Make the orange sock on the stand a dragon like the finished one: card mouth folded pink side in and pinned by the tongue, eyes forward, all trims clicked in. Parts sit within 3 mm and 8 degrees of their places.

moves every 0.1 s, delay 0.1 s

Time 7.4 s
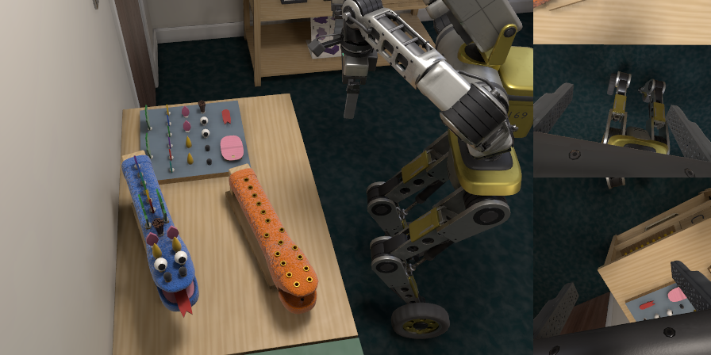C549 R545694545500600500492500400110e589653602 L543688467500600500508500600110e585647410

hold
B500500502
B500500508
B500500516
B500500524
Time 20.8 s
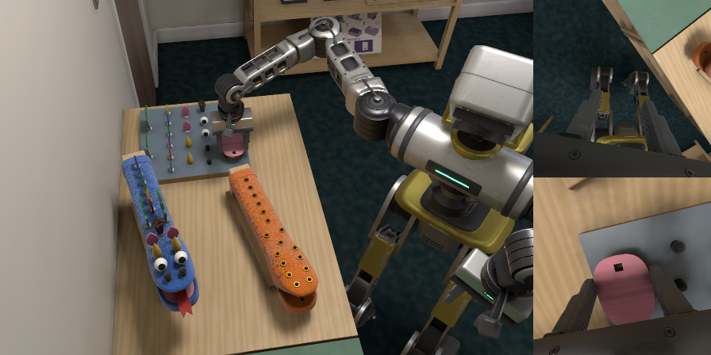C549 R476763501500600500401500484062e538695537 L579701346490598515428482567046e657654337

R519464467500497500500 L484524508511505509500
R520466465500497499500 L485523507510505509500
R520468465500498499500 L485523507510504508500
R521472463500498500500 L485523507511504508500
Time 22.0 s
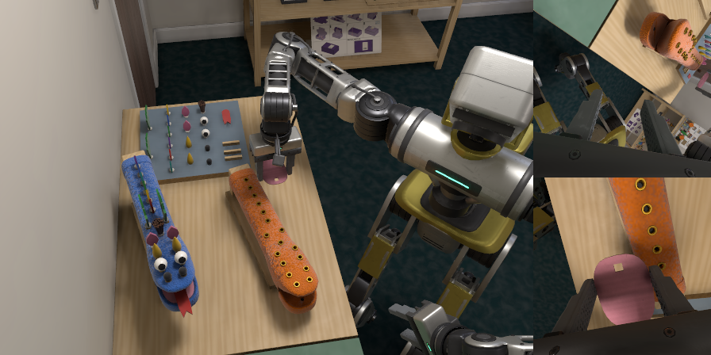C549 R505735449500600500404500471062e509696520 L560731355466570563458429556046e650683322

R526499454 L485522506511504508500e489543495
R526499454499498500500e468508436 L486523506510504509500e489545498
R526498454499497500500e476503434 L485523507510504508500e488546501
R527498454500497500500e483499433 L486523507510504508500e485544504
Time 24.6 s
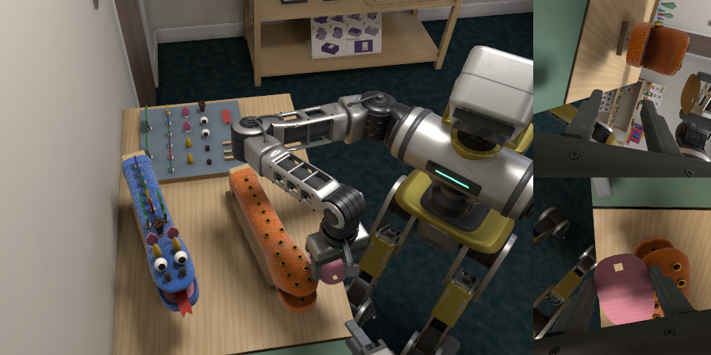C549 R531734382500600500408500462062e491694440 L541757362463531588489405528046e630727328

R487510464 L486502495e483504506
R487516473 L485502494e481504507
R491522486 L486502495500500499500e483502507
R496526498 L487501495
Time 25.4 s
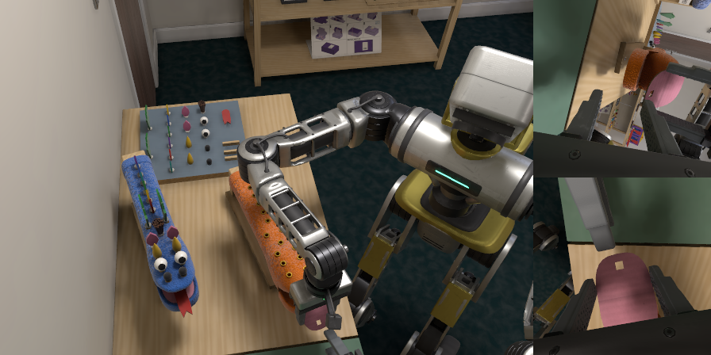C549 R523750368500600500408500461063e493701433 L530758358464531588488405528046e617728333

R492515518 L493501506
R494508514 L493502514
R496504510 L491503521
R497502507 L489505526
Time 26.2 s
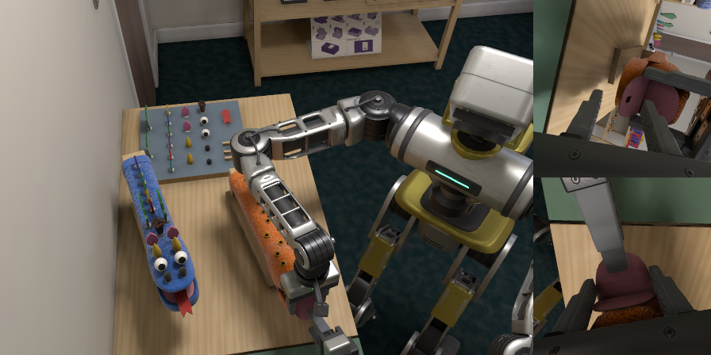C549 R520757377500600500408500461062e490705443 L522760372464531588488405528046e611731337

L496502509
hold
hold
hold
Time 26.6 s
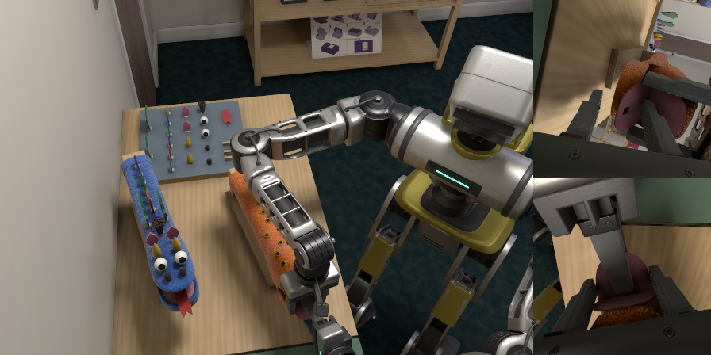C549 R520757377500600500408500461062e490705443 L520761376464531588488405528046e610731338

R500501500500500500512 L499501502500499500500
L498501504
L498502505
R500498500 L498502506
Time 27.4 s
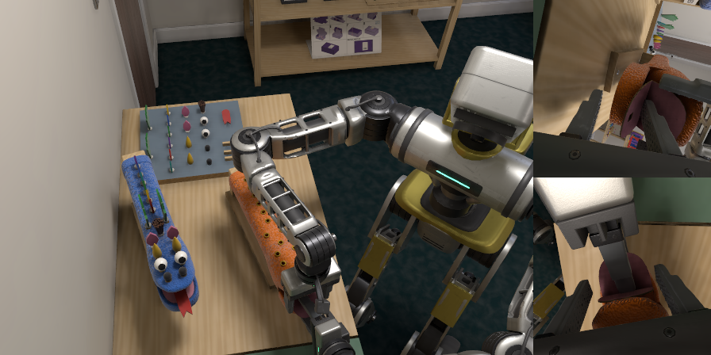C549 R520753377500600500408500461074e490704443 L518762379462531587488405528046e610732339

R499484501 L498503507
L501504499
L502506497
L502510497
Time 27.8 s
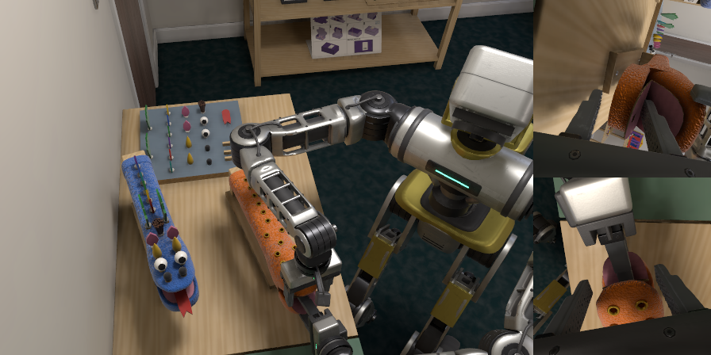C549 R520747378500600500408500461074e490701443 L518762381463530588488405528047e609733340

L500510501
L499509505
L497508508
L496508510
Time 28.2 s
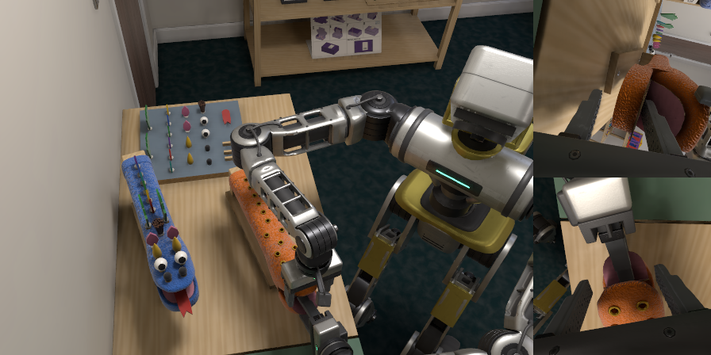C549 R520747377500600500408500461074e490701443 L518763380462529588489404527048e609734340

R499500500 L496509511
L496509512
L496508512
L495508513
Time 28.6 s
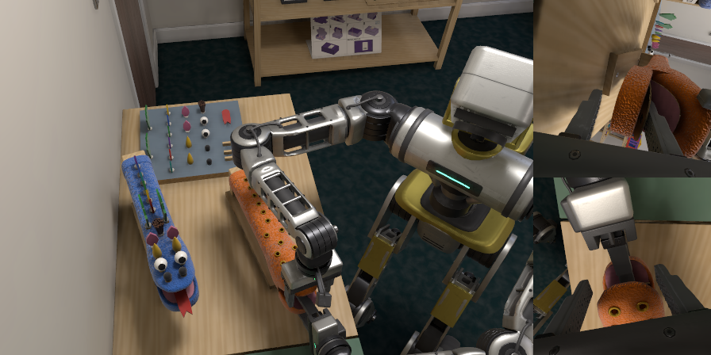C549 R520747377500600500408500461074e490701442 L517763382462529588489404526047e608734341

L495507513
L495507513
L495507512
L497506510
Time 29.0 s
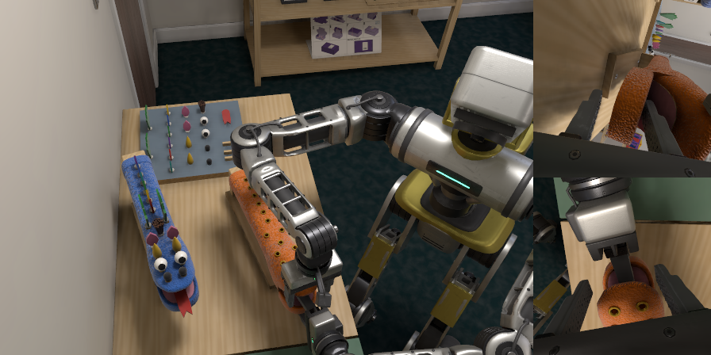C549 R520747377500600500408500461074e490701442 L516764385462529588489404527047e608735342

L497505509
hold
L498503506
L499501504e499495497
Le499494497
L499501504
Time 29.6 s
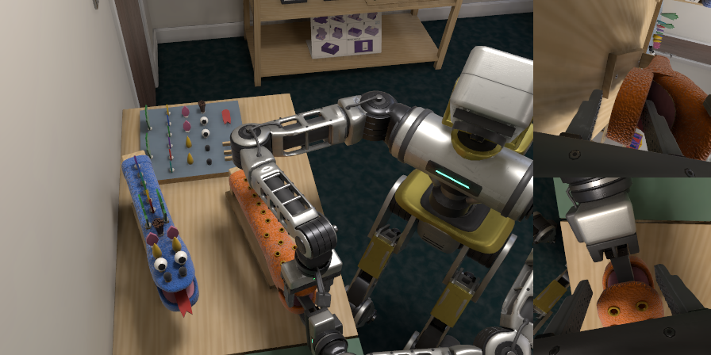C549 R520747377500600500408500461074e490701443 L516764385462530588488405528046e607734342

hold
hold
R500488500 L501499501
R500473501 L502497497
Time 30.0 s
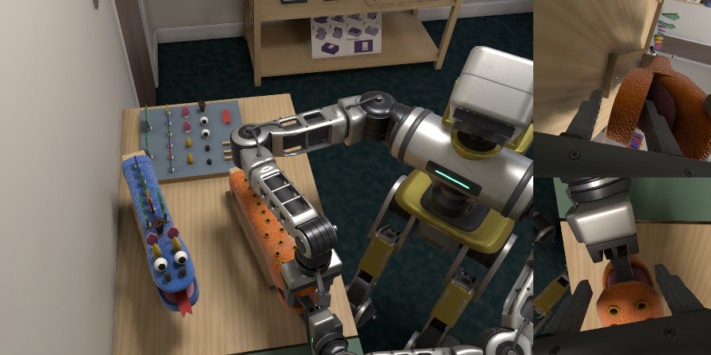C549 R520747377500600500408500461074e490701443 L516764385462531587488405528046e607733341

R499460504 L504494492
R497456509e500471506 L507492486
R493465524500501500500e495472525 L512490476
R487481541501502500500e491486541 L514492471
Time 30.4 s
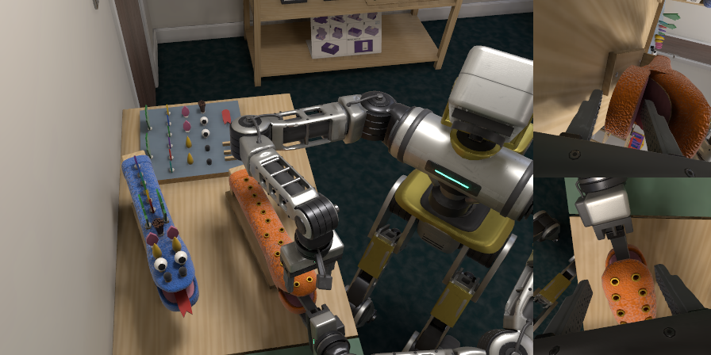C549 R519731379500600500408500461074e490692443 L517762382463532587487405529046e609732339

R483495549501502500500 L514491466
R483503550500502500500 L516491464
R483507551500502500500 L522493468
R483507552 L528494475
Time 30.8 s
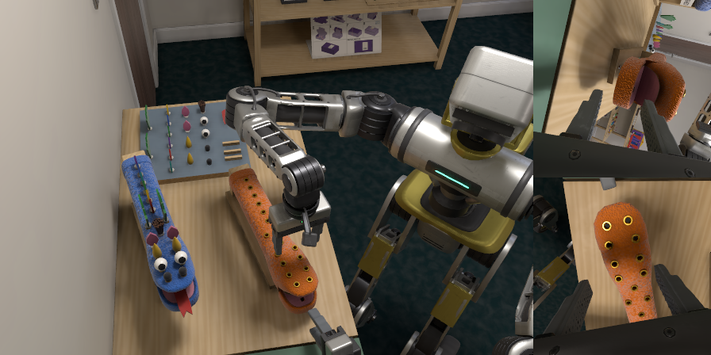C549 R513727399500600500407500464074e487690464 L524758367463532587488405529046e614729335

R483507551501502500500 L534497488e535498486
R483507551501503500500 L538499499e540500487
R484507551 L534500504e535501491
R484506551500502500500 L526500505
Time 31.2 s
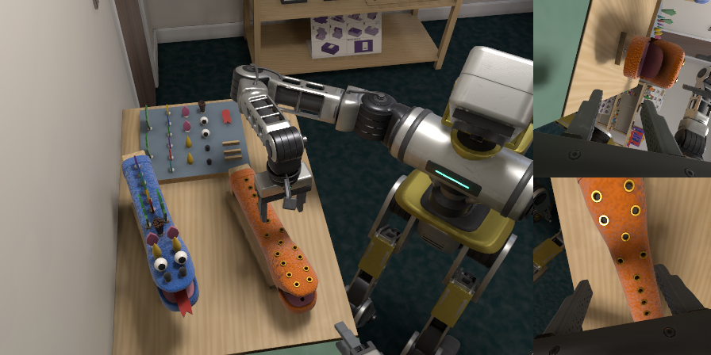C549 R506730422500600500406500467074e490694490 L538757361463532587488405529046e628729329

R483506551500503500500 L514501503
R483507551
R483508550501502500500
R483508550501503500500
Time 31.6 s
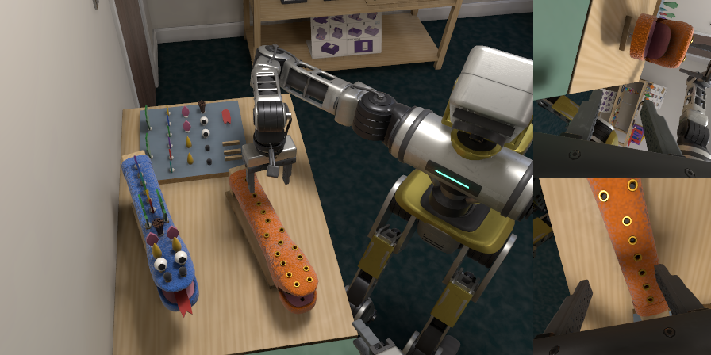C549 R499733444500600499405500470074e503698514 L545757362463532587488405529046e636729327

R483509550501503500500
R484511550500502500500e543499532
R483513550500502500500e544494527
R483513550500503500500e539493520
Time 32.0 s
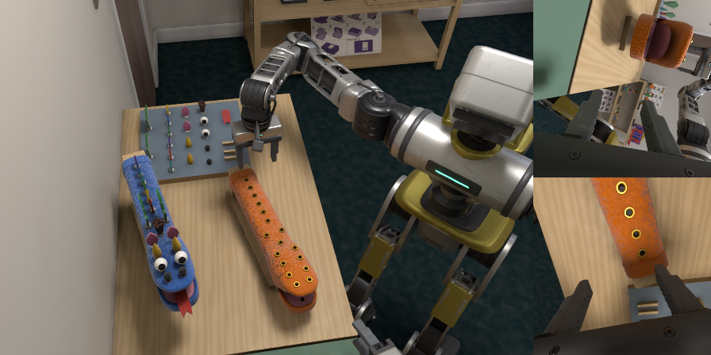C549 R492737467500600500404500473074e522700530 L545757362463531587488405529046e636729327

R483513549e533498515
R483514549501502500500e527502511 L500500500
R484514549501502500500
R484514549500502501500
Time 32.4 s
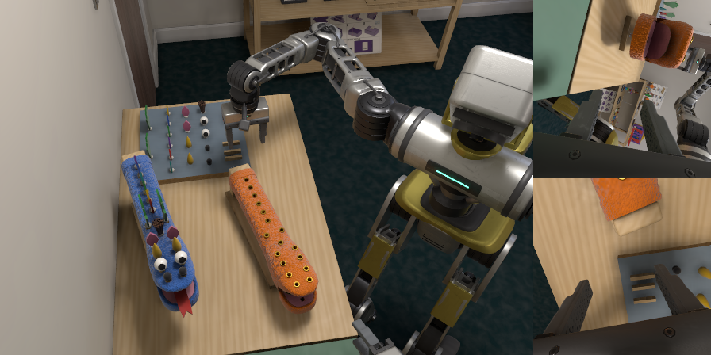C549 R485743489501600500403501477074e537698537 L545757362463532587488405529046e636729327

R484514550500502501500
R484514549500502500500e508501502
R483514549501502500500e504505502
R483514549501502501500
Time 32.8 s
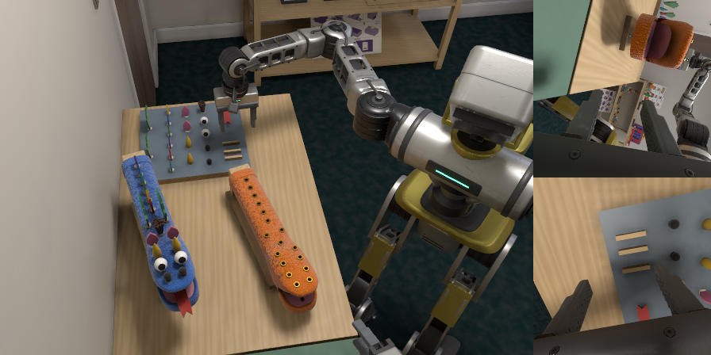C549 R478750511501600499402500480074e544698539 L545757362463532587488405529046e636729327

R484513548500502501500
R485512545500502500500
R487510537
R490508527e492503497
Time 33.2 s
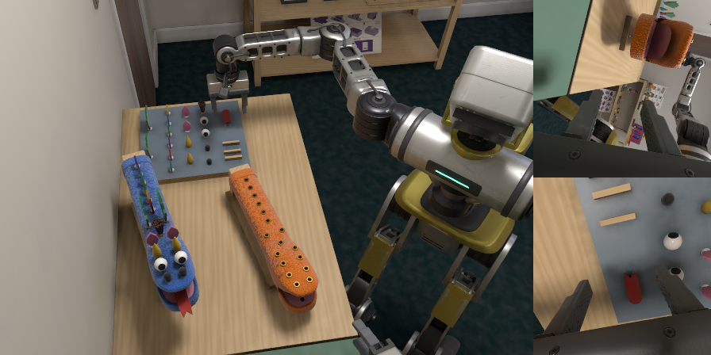C549 R472755532500600499401500483074e543699538 L545757362463532587488405529046e636729327

R494504514e496503499
Re497502499
hold
hold
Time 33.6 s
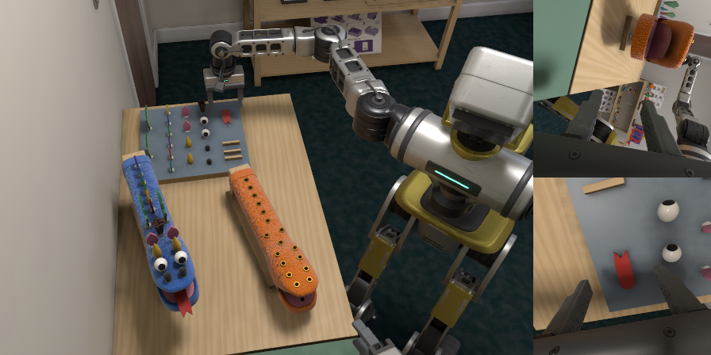C549 R469758540500600500401500483074e541700538 L545757362463532587488405529046e636729327

hold
R500500500
R500508501500501500464
R500522501
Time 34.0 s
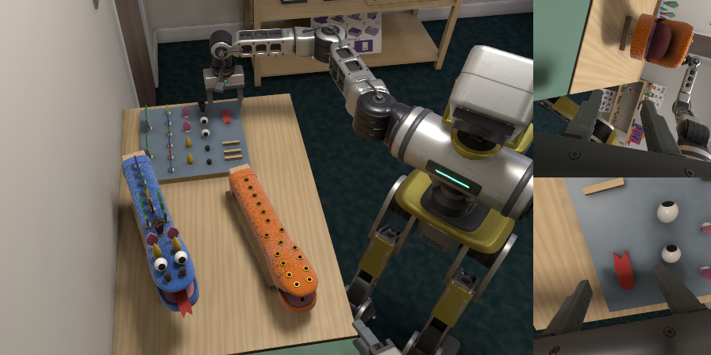C549 R469758540500600500401500483074e541700538 L545757362463532587488405529046e636729327

R499530500
R499528500500500501500
R500519500e501507500
R501509500e500507500
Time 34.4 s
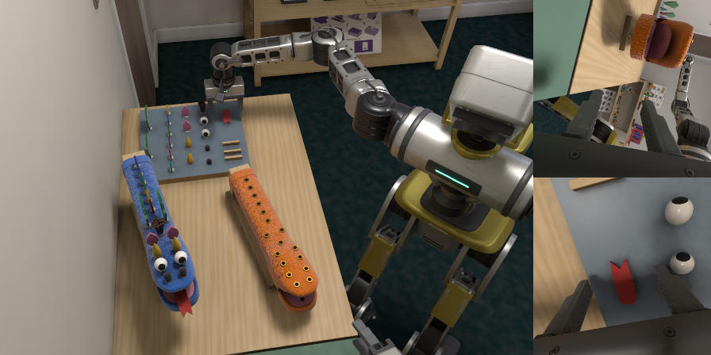C549 R469769540500600500401500484074e540703538 L545757362463532587488405529046e636729327

hold
hold
hold
hold
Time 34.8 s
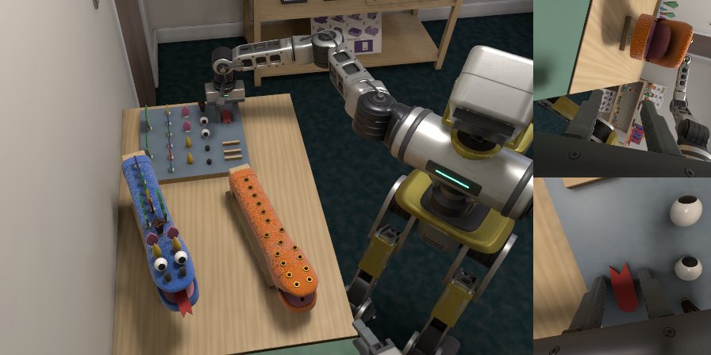C549 R469771540499600500401499484038e540705538 L545757362463532587488405529046e636729327

hold
R500500500500500500462 L500500500500500500510
hold
hold
hold
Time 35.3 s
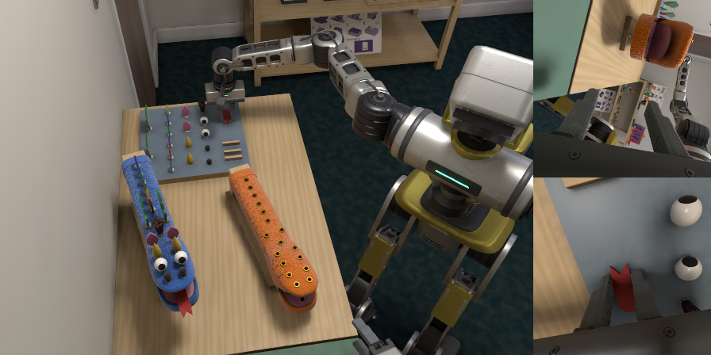C549 R469771540499600500401499484023e540705538 L545757362463532587488405529056e636729327

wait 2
R500493499
R501481497
R505475487
R510475470
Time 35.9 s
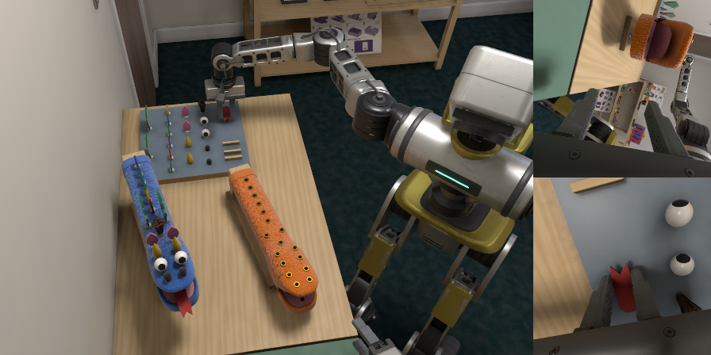C549 R469765539499600500401499484023e541703538 L545757362463532587488405529056e636729327

R514478458500499500500e510494503
R516481454500498499500e508498502
R516484452500498499500e503498501
R516485451500498500500e499497500
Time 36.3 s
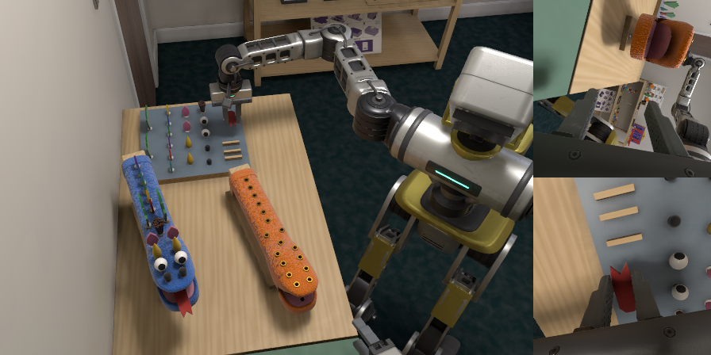C549 R475756520499600500402500482023e545700539 L545757362463532587488405529056e636729327

R517485451e495498499
R517484451499498499500e490499498
R516484451499498499500e485500497
R516485451500498500500
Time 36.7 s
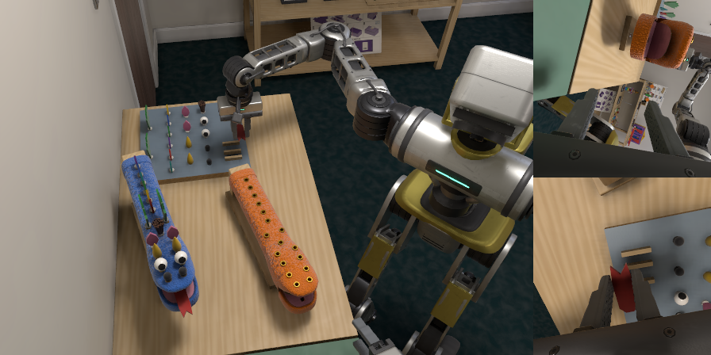C549 R482749499500600500402500479023e543699538 L545757362463532587488405529056e636729327

R516485451500498500500
R516485452500498499500
R516484451499498499500
R516484451499498500500e463502481
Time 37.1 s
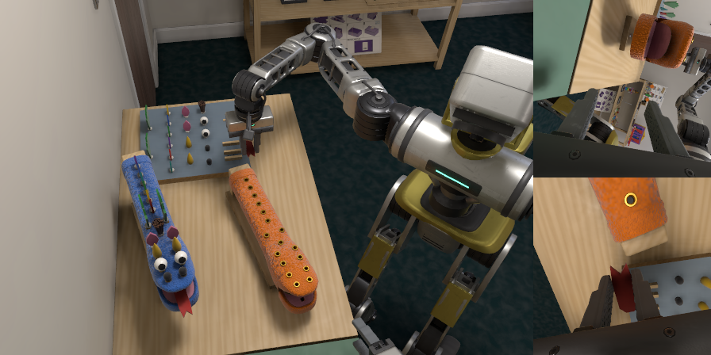C549 R489742477500600501403500477023e533698535 L545757362463532587488405529056e636729327

R517485451500498500500e460503477
R516486451500498500500
R516489451500498499500
R517491450499498499500
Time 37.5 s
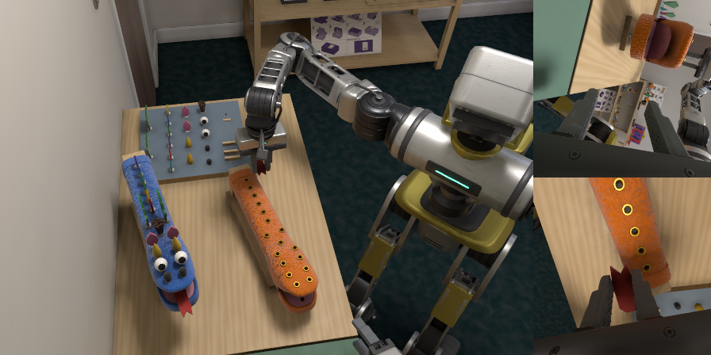C549 R496736455499600501404500473023e515698525 L545757362463532587488405529056e636729327

R517494450499498500500
R517496450500498500500
R516497449500498500500
R517498448499497500500e475497442
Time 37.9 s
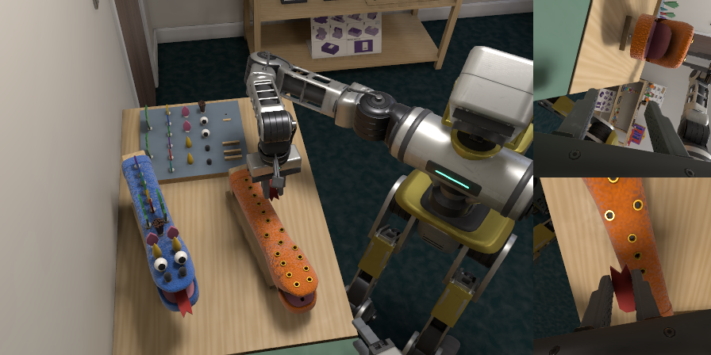C549 R503733433500600501405500470023e497698505 L545757362463532587488405529056e636729327

R517498449
R517498449499498500500
R517499449500498500500
R517498449500498500500e497494442
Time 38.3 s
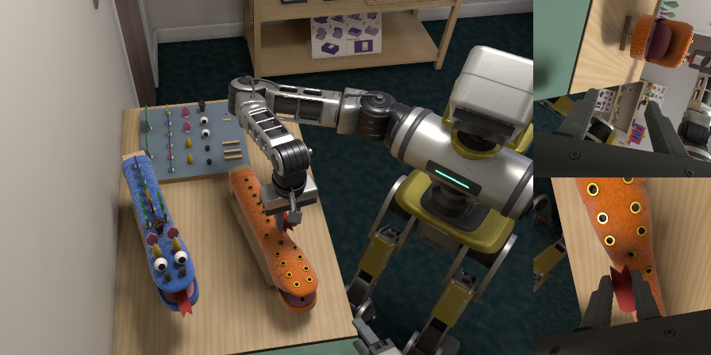C549 R510733410500600501406500467023e487697479 L545757362463532587488405529056e636729327

R518497449499498500500e502485448
R517498449499498500500e506487450
R517498449499498500500e510491450
R517499449499498500500e514495450
